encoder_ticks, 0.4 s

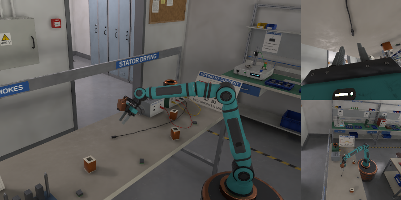R joints -41 16 87 32 50 -56, 655 628 113, 9 61 -79, -99 15 0, 40. Base. Camera -642 1427 949, 72 -57 -40, -60 -80 6
1586,2233,3043,2412,2618,1409,40,0,0,2048

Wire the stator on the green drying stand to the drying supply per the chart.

1554,2287,3060,2434,2541,1391,40,0,0,2048
